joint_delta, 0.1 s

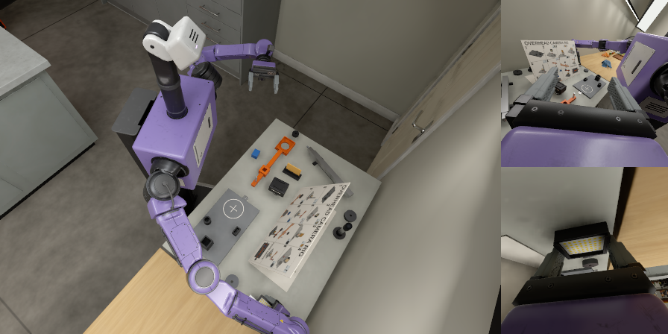R joints 65 51 101 41 48 130 -31, 468 -494 24, -47 24 -85, -46 -89 0, 79. L joints 125 132 66 134 130 91 -93, 296 279 355, 20 -98 -7, -98 -20 8, 94. Torso joints 826. Base. Camera 370 -528 1166, -5 47 -88, 98 21 5

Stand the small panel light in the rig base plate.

R505509498514498508501490 B500500500
